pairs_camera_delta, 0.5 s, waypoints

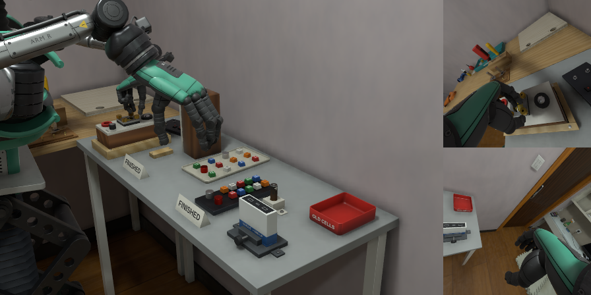R -59 -15 824, 4 93 38, 98 3 -19, 60, tips 15 9 124, 21 84 125, 4 84 125, -12 85 122, -27 87 109. L -283 -125 1653, 3 92 39, 79 22 -57, 24, tips 15 -27 124, 24 -66 125, 6 -67 126, -10 -40 66, -21 -39 60. Base. Camera 645, -3 -92 -39

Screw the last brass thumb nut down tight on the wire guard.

R: position x=+0 y=+0 z=+0 grip=+1 thumb thumb_x=+0 thumb_y=-1 thumb_z=+0 index index_x=+0 index_y=+0 index_z=+0 middle middle_x=+0 middle_y=+0 middle_z=+0 ring ring_x=+0 ring_y=+0 ring_z=+0 little little_x=+0 little_y=+0 little_z=+0 | L: position x=+1 y=+13 z=+6 rotation rx=+0.0 ry=+0.1 rz=+0.1 grip=-8 thumb thumb_x=+0 thumb_y=-5 thumb_z=+0 index index_x=+0 index_y=+4 index_z=+0 middle middle_x=+0 middle_y=+6 middle_z=+0 ring ring_x=+0 ring_y=+0 ring_z=-1 little little_x=+0 little_y=+0 little_z=+0
